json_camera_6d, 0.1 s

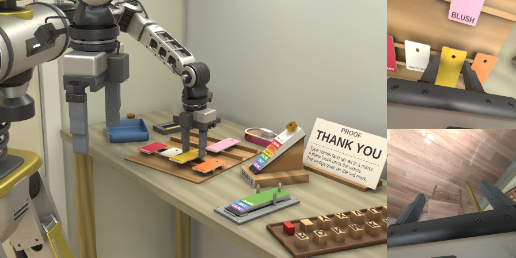R -138 3 865, -1 95 32, 23 -31 92, 110. L 1 58 1619, -2 95 32, 78 21 -59, 45. Base. Camera 608, 1 -95 -32
{"right": {"position": [-0.138, 0.003, 0.865], "rotation": [-0.972, -0.086, 0.218, 0.234, -0.305, 0.923], "gripper": 0.110}, "left": {"position": [0.001, 0.058, 1.619], "rotation": [0.628, -0.237, 0.741, 0.778, 0.212, -0.592], "gripper": 0.045}, "base": [0.000, 0.000, 0.000]}

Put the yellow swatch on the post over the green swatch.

{"right": {"position": [-0.138, 0.003, 0.865], "rotation": [-0.972, -0.086, 0.218, 0.234, -0.305, 0.923], "gripper": 0.110}, "left": {"position": [0.001, 0.046, 1.615], "rotation": [0.629, -0.237, 0.741, 0.777, 0.214, -0.592], "gripper": 0.044}, "base": [0.000, 0.000, 0.000]}
